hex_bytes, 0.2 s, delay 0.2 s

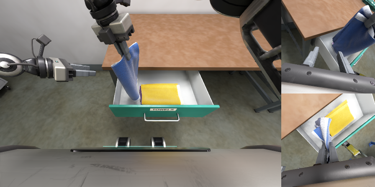R -55 226 309, 27 96 0, 89 -25 -38, 8. L -223 293 301, 66 57 49, 69 -20 -69, 53. Base. Head 0 58. Camera 1177, 0 85 53, 100 0 0

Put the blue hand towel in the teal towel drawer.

7FB8348EF81D7F57D1F53800800800800800800838800800800800800
